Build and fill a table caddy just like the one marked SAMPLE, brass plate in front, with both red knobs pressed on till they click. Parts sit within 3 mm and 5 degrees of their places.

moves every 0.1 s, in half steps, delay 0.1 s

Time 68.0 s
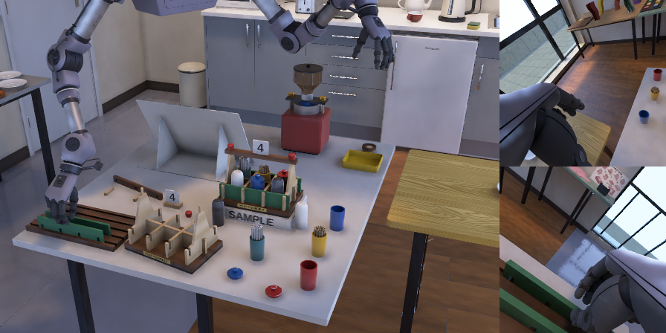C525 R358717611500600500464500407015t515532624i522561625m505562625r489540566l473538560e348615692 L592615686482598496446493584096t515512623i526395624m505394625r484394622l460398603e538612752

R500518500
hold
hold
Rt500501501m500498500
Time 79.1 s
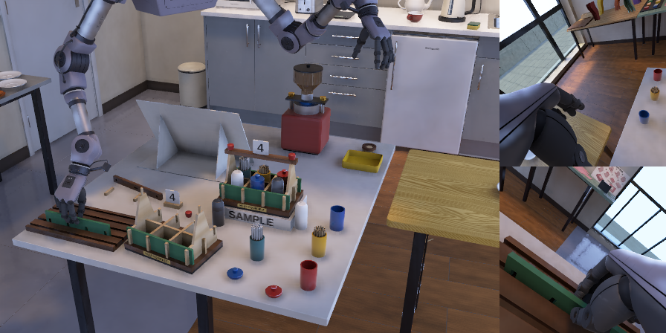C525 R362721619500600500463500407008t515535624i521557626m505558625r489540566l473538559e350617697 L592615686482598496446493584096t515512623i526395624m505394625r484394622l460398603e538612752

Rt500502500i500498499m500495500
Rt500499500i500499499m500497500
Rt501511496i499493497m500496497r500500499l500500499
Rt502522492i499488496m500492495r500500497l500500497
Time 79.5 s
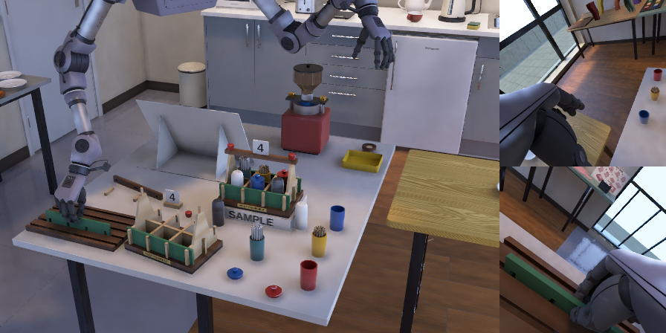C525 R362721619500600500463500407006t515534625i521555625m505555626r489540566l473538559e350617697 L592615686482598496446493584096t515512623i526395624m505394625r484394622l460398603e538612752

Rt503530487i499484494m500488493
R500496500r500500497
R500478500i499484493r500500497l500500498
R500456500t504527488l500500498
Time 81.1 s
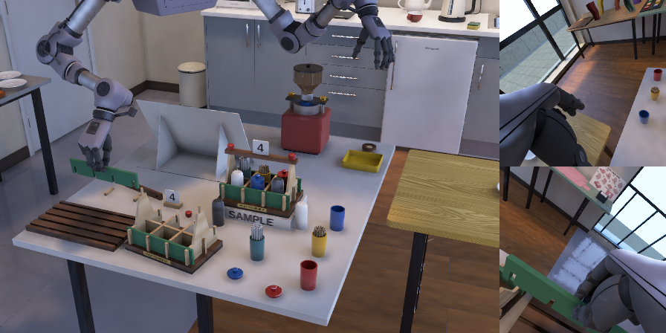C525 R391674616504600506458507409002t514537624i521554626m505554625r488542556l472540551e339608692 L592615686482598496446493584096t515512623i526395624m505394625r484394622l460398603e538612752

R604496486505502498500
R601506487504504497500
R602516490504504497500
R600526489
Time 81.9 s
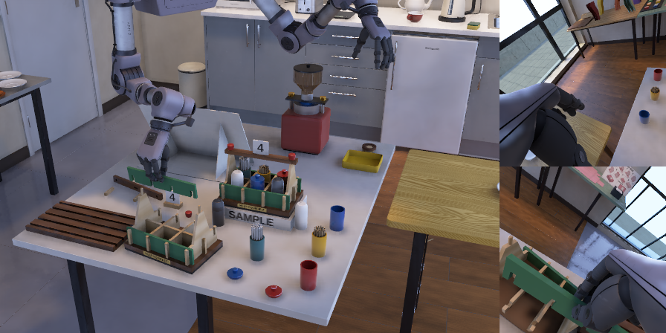C525 R434682611507599512454514412002t514537624i521554626m505554625r488542556l472540551e395633696 L592615686482598496446494584096t515512623i526395624m505394625r484394622l460398603e538612752

R560574493504502497500
R543576495
R522564496501502498500
R507548499
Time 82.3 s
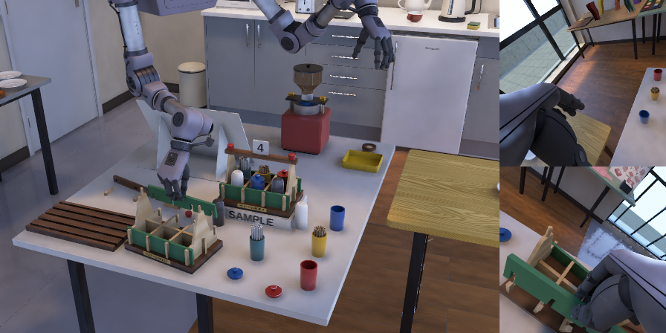C525 R446698609508599515454516413002t515537624i521554626m505554625r488543556l472540551e409633692 L592615686482598496446494584096t515512623i526395624m505394625r484394622l460398603e538612752

R498524499
hold
hold
hold
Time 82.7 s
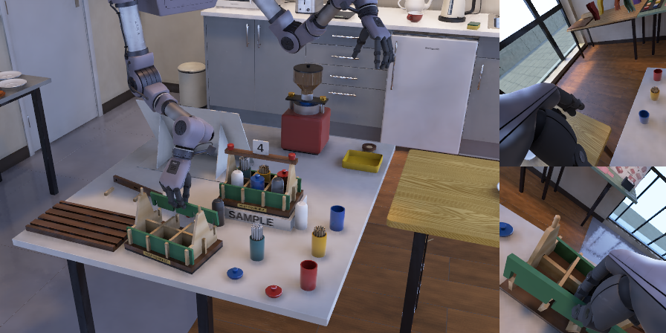C525 R447702609508599514453516413002t515537624i521554626m505554625r488543556l472540551e410633691 L592615686482598496446493584096t515512623i526395624m505394625r484394622l460398603e538612752

R498510499499506497500
R498520499498508495500
R499528502500506496500
R499532502
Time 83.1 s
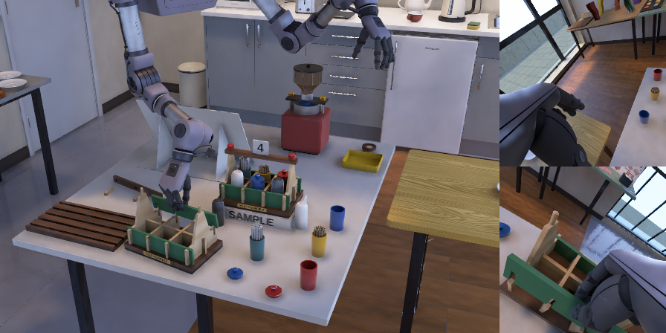C525 R447705609511599513451517415002t515537624i521554626m505554625r488543556l472540551e410633691 L592615686482598496446493584096t515512623i526395624m505394625r484394622l460398603e538612752

R500530500
R501520498
R499512497
R497508496
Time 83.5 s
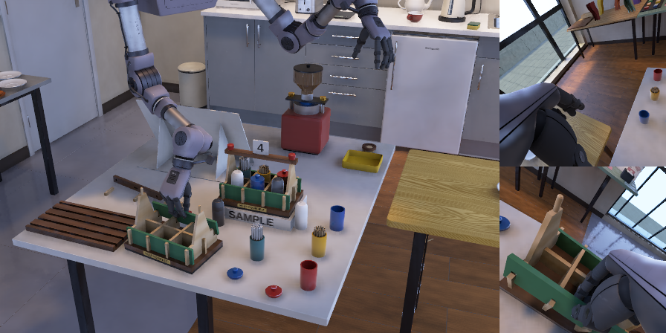C525 R447711609512598514450518415002t515537624i521554626m505554625r488543556l472540551e411633689 L592615686482598496446493584096t515512623i526395624m505394625r484394622l460398603e538612752

R498506499496500503500
R500504500493500505500
R501504503488500505500
R503502504487500507500
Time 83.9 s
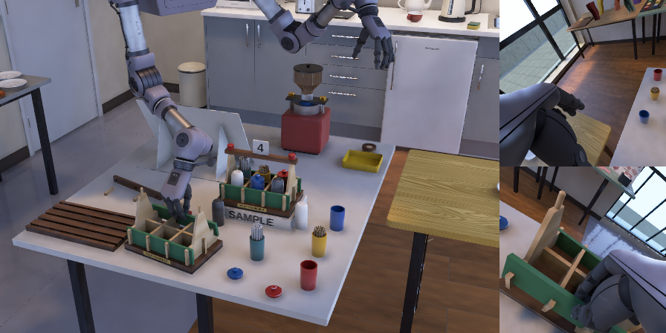C525 R447712609509599510450513415002t515537624i521554626m505554625r488543556l472540551e411633689 L592615687482598496446493584096t515512623i526395624m505394625r484394622l460398603e538612752

R501502503490500506500
hold
hold
hold
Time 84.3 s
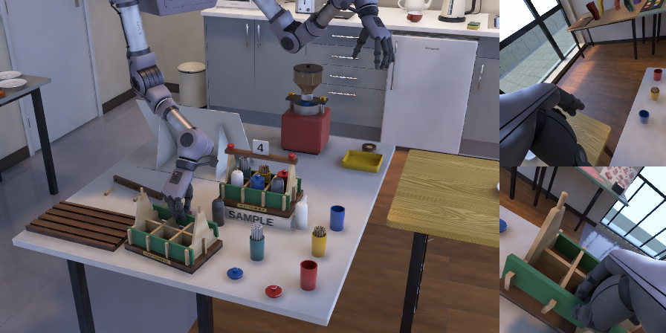C525 R447712609506600505449507414002t515537624i521554626m505554625r488543556l472540551e412633691 L592615687482598496446493584096t515512623i526395624m505394625r484394622l460398603e538612752

R501502503493500505500
R503504504484500510500
R503510506484502510500
R504512505487502507500
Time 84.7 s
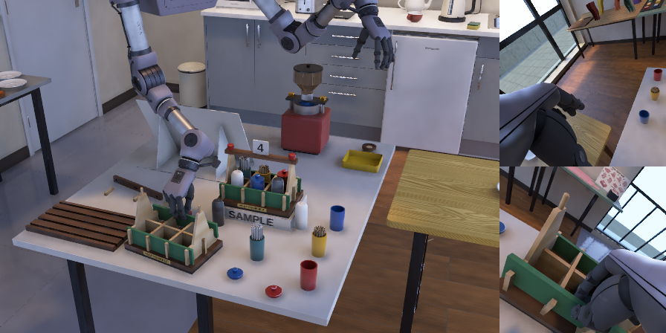C525 R447713610502600497449499414002t515537624i521554626m505554625r488543556l472540551e413633692 L592615687482598496446493584096t515512623i526395624m505394625r484394622l460398603e538612752

R503518504491500504500
R501522503
hold
R500504500
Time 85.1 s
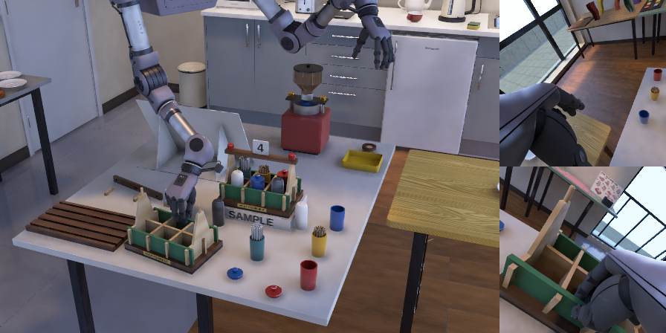C525 R447717610499600492449493414002t515537624i521554626m505554625r488543556l472540551e415632691 L592615686482598496446493584096t515512623i526395624m505394625r484394622l460398603e538612752

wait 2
Rt504521492i499488495m500491495
Rt501507498i500496499m500497499
Rt500499500i500501500m500501500
hold
Rt500499500i500501500
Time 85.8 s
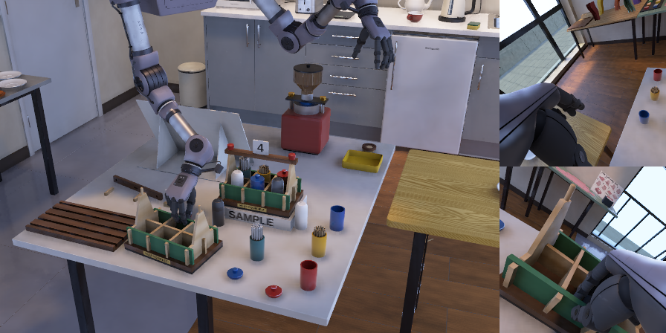C525 R447717610499600492449493414005t515535624i521556626m505556626r488543556l472540551e415632691 L592615686482598496446493584096t515512623i526395624m505394625r484394622l460398603e538612752

Rm500501500
Rt500498500i500503500m500503500
Rt500494499i501507499m500507499r500499503l500499502
Rt500495500m500505500r500499505l500499504
Rt500497500r500499505l501498505
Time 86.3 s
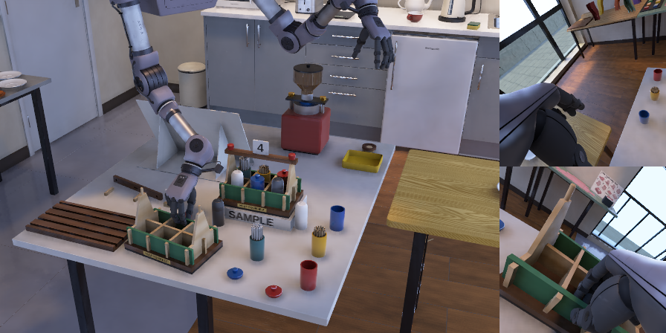C525 R447717610499600492449493414014t515532624i522560626m505561625r488543557l472539552e415632691 L592615686482598496446493584096t515512623i526395624m505394625r484394622l460398603e538612752

R500498500t500501500i500501500r500499505l500499505
R500480500r500499505l500499504
R500458500t500501500r500498504
R500436500
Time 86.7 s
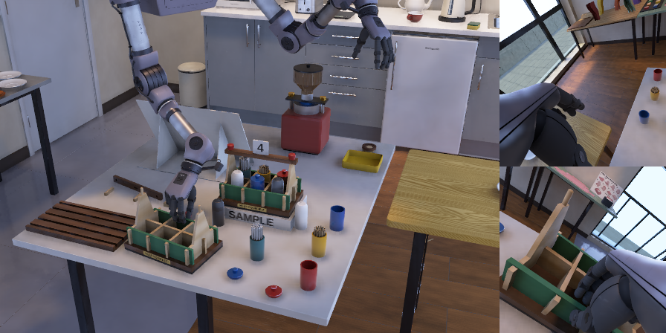C525 R447714610499600492449493414016t515531624i522563625m505562625r489541564l473538558e415632692 L592615686482598496446493584096t515512623i526395624m505394625r484394622l460398603e538612752

R502420496r500499501l500500501
R512412486
R523408473
R534412464
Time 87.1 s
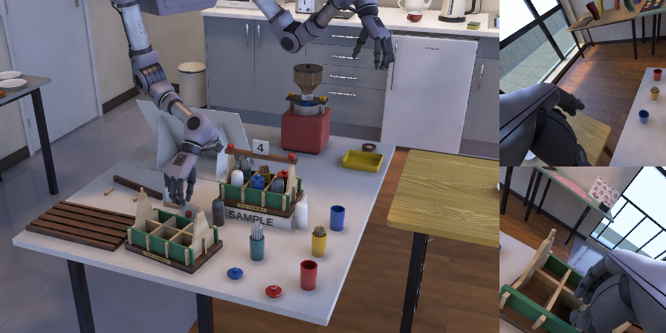C525 R449697608499600492449493414017t515531624i522562625m505562625r489540566l473538559e414632697 L592615687482598496446493584096t515512623i526395624m505394625r484394622l460398603e538612752

R540418458
R542422454
R537428458
R527446469
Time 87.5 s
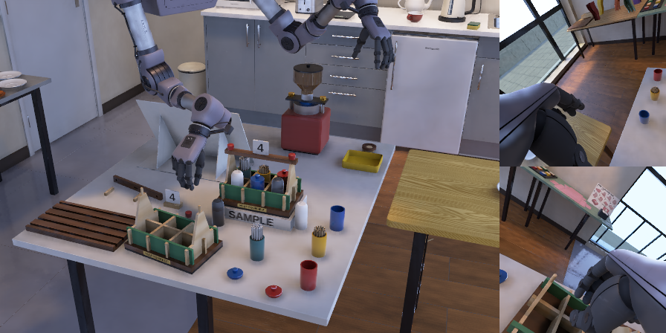C525 R457679599499600492449493414017t515531624i522562625m505562625r489540566l473538560e421631692 L592615686482598496446494584096t515512623i526395624m505394625r484394622l460398603e538612752

R520462479
R510482489
R503494495
hold
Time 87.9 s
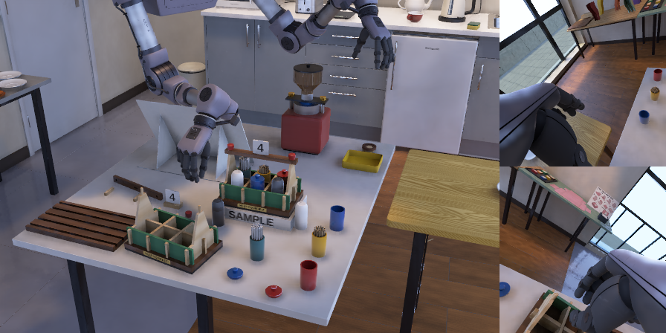C525 R461672595499600493449493414017t515531624i522562625m505562625r489540566l473538560e426630687 L592615686482598496446494584096t515512623i526395624m505394625r484394622l460398603e538612752

R500500500
hold
B501502498
B503504495
B505507492
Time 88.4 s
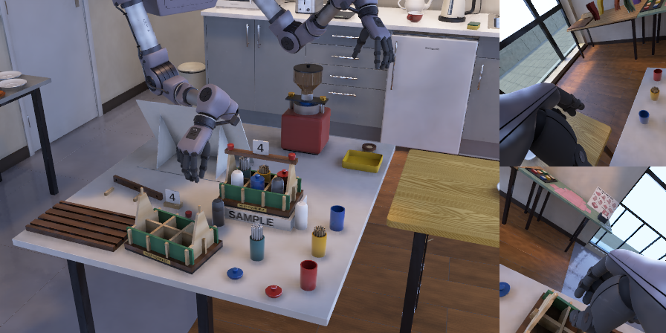C525 R461672595499600492449493414017t515531624i522562625m505562625r489540566l473538560e426629687 L592615686482598496446493584096t515512623i526395624m505394625r484394622l460398603e538612752

B507510488
B510514484
B512517481
B514519478
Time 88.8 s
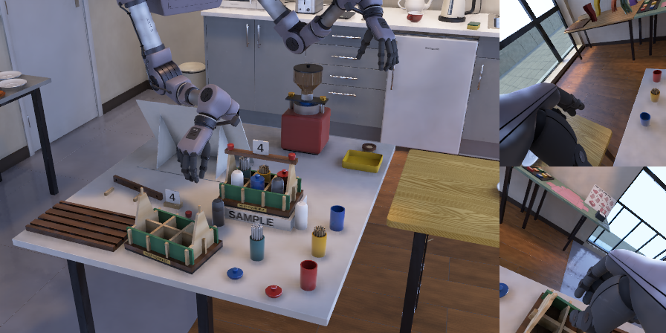C525 R461672595499600492446493416017t515531624i522562625m505562625r489540566l473538560e429630688 L595615682482598497449493586096t515512623i526395624m505394625r484394622l460398603e544612749

B515521475
B518525471
B520528468
B522530465
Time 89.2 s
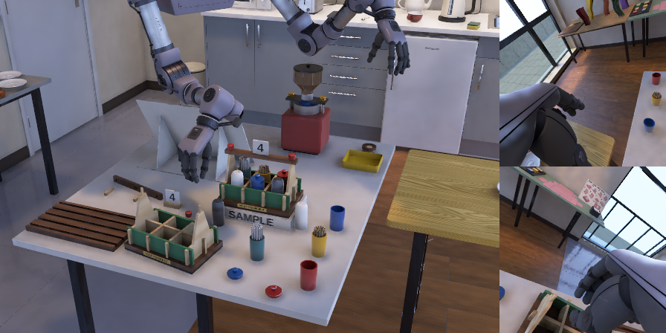C525 R461672595498600493440493420017t515531624i522562625m505562625r489540566l473538560e437630689 L602615671482598498456493589096t515512623i526395624m505394625r484394622l460398603e555612742

B524532462
B526534459
B528537456
B530540453
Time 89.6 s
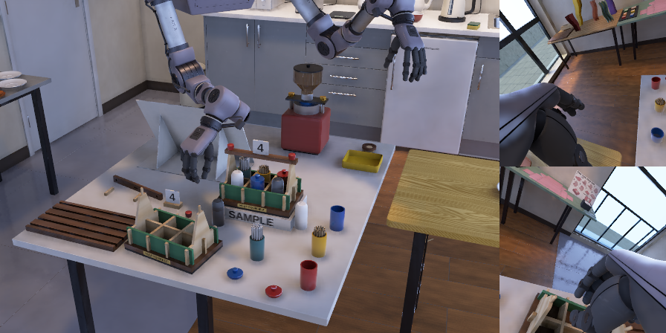C525 R462672594498600493431493428017t515531624i522562625m505562625r489540566l473538560e448630691 L610615654482598500466493594096t515512623i526395624m505394625r484394622l460398603e572612730

B531542451
B533544448
B534545446
B536546444
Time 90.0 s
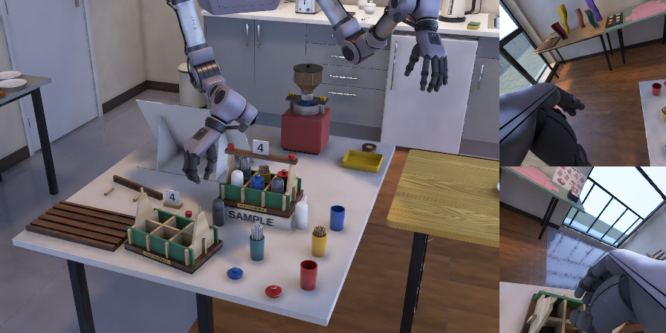C525 R463672593497600493421493438017t515531624i522562625m505562625r489540566l473538560e464630691 L619615630482598503480493598096t515512623i526395624m505394625r484394622l460398603e592612711

B539549440
B540552438
B540552439
B542554435
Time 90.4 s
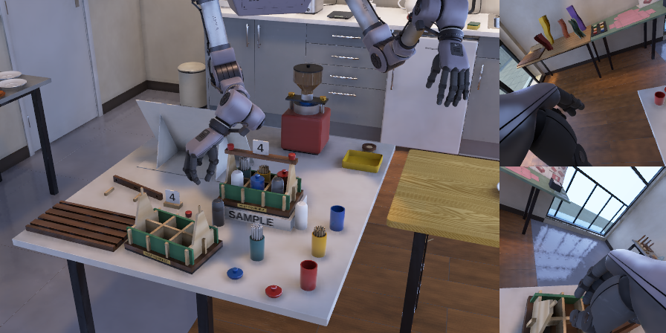C525 R464672591496600494412493453017t515531624i522562625m505562625r489540566l473538560e481630688 L624615601483598506497493600096t515512623i526395624m505394625r484394622l460398603e611612685

B542554435
B544556432
R500500500 B544557432
B546558430
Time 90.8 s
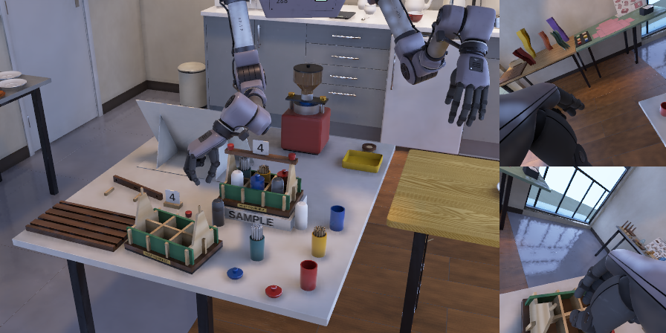C525 R464672590494600495404493471017t515531624i522562625m505562625r489540566l473538560e500630681 L623615568485598510517493598096t515512623i526395624m505394625r484394622l460398603e627612653

B546558430
B547560428
B547560428
B548560427
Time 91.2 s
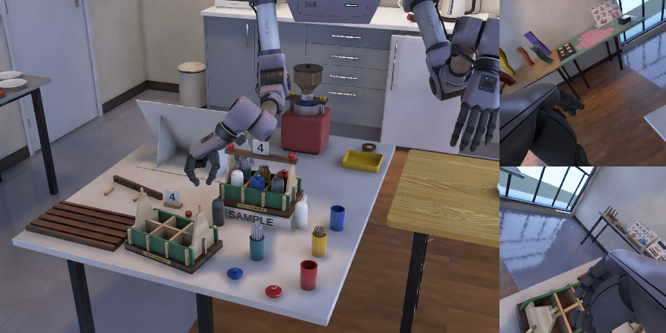C525 R464672588494600496401493492017t515531624i522562625m505562625r489540566l473538560e519630669 L615615533487598513538493592096t515512623i526395624m505394625r484394622l460398603e637612615

B548560427
B547559428
B547560427
B548561427
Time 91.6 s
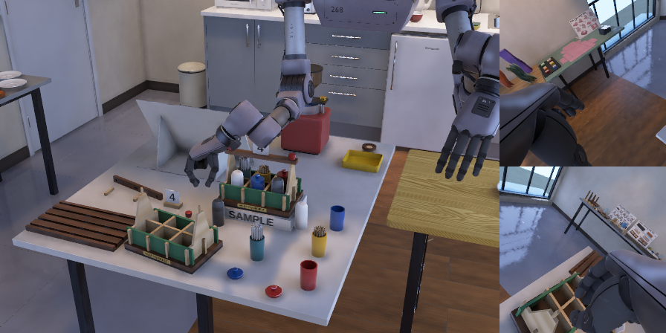C525 R464672586493600498401493514017t515531624i522562625m505562625r489540566l473538560e535630653 L599615499490598515557493582096t515512623i526395624m505394625r484394622l460398603e639612575

B548561426
B547559429
B546559429
B546559429
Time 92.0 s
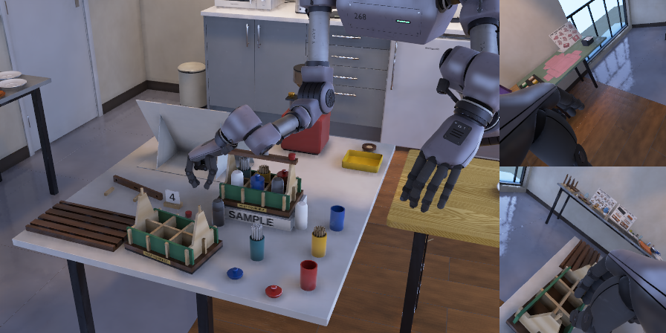C525 R463672584493600499407493535017t515531624i522562625m505562625r489540566l473538560e547630634 L576615470494598517573493568096t515512623i526395624m505394625r484394622l460398603e631612535

B546558429
B544556433
B543556433
B543555434
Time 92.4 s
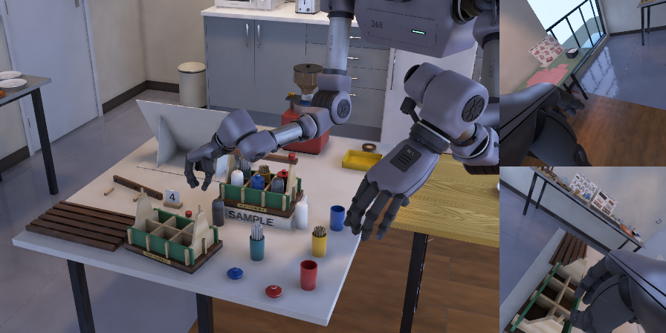C525 R462672582492600501416493554017t515531624i522562625m505562625r489540566l473538560e555630614 L549615448497598518586493551096t515512623i526395624m505394625r484394622l460398603e616612499

B542554435
B539551439
B538549441
B538549441
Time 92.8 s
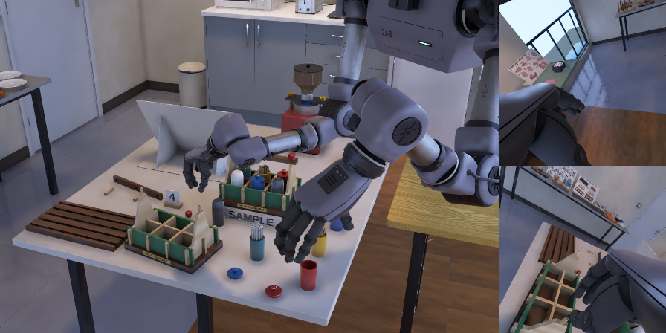C525 R461672581493600502428493569017t515531624i522562625m505562625r489540566l473538560e558630594 L520615432501598518594493534096t515512623i526395624m505394625r484394622l460398603e596612470

B537548443
B535546446
B533543448
B530540452
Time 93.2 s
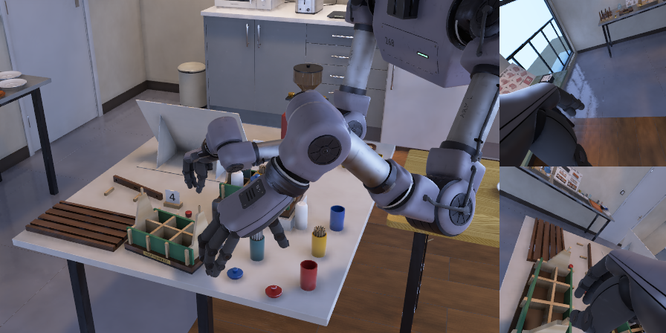C525 R460672580493600504441493580017t515531624i522562625m505562625r489540566l473538560e558630576 L493615423504598518598493517096t515512623i526395624m505394625r484394622l460398603e574612448

B529538454
B527536457
B525534461
B523532463
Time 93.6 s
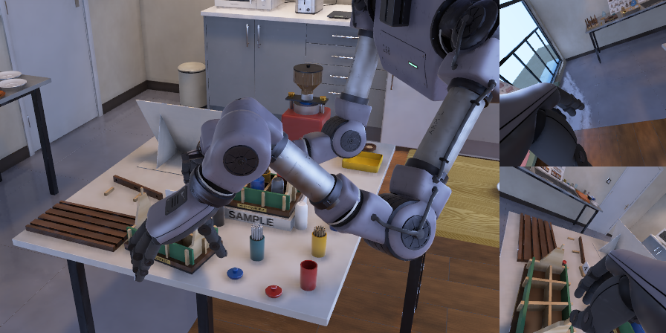C525 R458672579494600504453493588017t515531624i522562625m505562625r489540566l473538560e555630562 L469615420506598517600493503096t515512623i526395624m505394625r484394622l460398603e553612433

B521529465
B519527468
B518524472
B516521476
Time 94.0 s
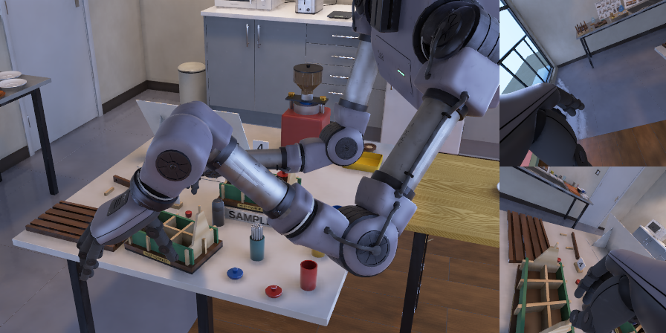C525 R458672579494600505462493592017t515531624i522562625m505562625r489540566l473538560e552630552 L452615419508598516600493493096t515512623i526395624m505394625r484394622l460398603e537612423

B513518479
B510515482
B508512486
B507510489
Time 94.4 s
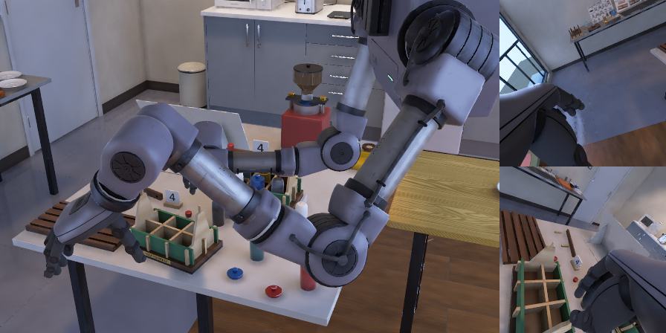C525 R457672579495600506468493595017t515531624i522562625m505562625r489540566l473538560e549630546 L441615420509598516599493486096t515512623i526395624m505394625r484394622l460398603e526612418

B505507493
B502504496
hold
hold
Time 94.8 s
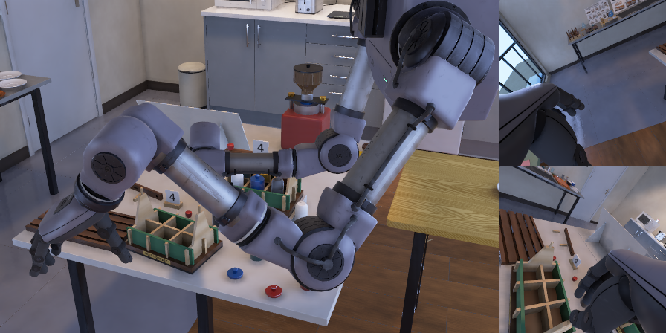C525 R457672579495600506471493595017t515531624i522562625m505562625r489540566l473538560e548630543 L436615420509598516598493484096t515512623i526395624m505394625r484394622l460398603e522612416

hold
hold
hold
R512486511500490500500t500498500i500502500m500502500
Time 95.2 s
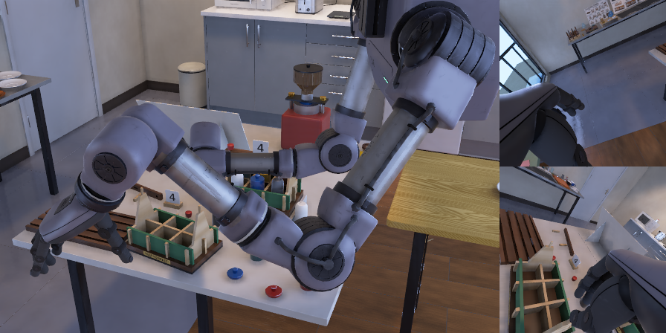C525 R457672579495600506471493595017t515531624i522562625m505562625r489540566l473538560e548630543 L437615420509598516598493484096t515512623i526395624m505394625r484394622l460398603e522612416

R527476523498478499500t500495500i500505500m500505500
R545490535498470499500
R554510539499464497500
R557526534499462497500
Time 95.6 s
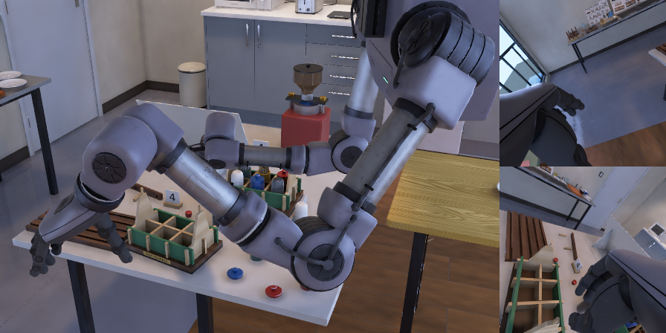C525 R464670584495600504455494589025t515527624i522567625m505567625r489540566l473538560e556632547 L437615420509598516598493484096t515512623i526395624m505394625r484394622l460398603e522612416

R554536526498462499500
R549546514498462499500
R545550505499462497500
R539552495501462498500
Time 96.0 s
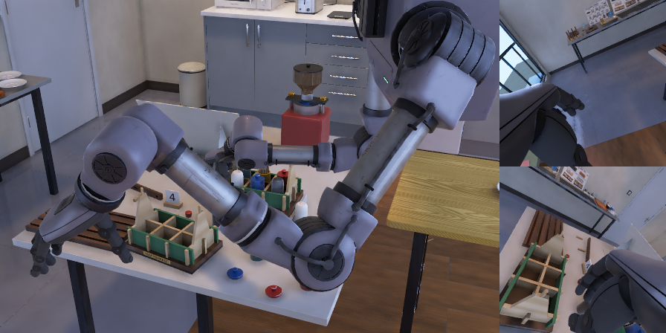C525 R475678589496600502431496572026t515526624i522567625m505567625r489540566l473538560e573633557 L437615420509598516598493484096t515512623i526395624m505394625r484394622l460398603e522612416

R534552486500462500500
R529554479498462499500
R524554476498462499500
R517552471499464497500
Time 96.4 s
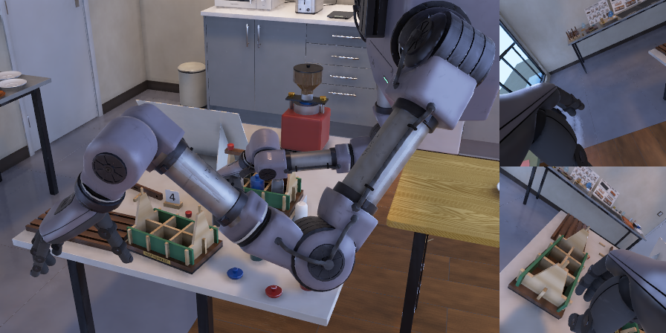C525 R482690585496600501413496550026t515526624i522567625m505567625r489540566l473538560e584632561 L437615420509598516598493484096t515512623i526395624m505394625r484394622l460398603e522612416

R516552465499462497500
R511552461498462499500
R509554460498462499500
R506554458499462497500
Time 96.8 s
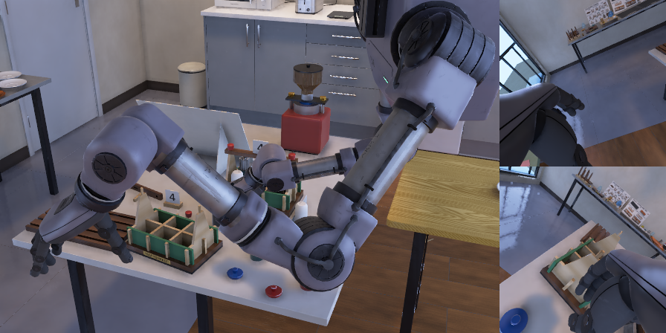C525 R485701578498600500403498524026t515526624i522567625m505567625r489540566l473538560e587632560 L437615420509598516598493484096t515512623i526395624m505394625r484394622l460398603e522612416

R504554457501462498500
R501558458501464498500
R499562459501466498500
R499556472498474499500
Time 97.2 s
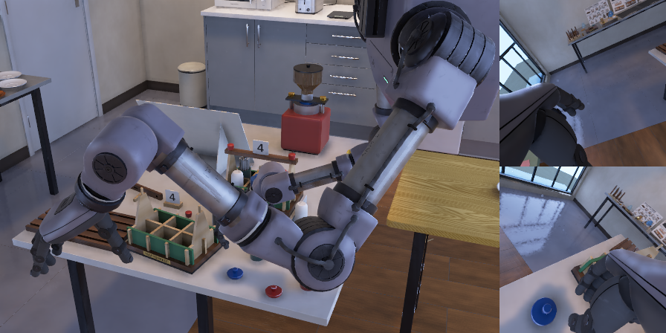C525 R486713569500600500400500496026t515526624i522567625m505567625r489540566l473538560e583632558 L437615420509598516598493484096t515512623i526395624m505394625r484394622l460398603e522612416

R498546486498484499500
R501526498500492500500
hold
hold
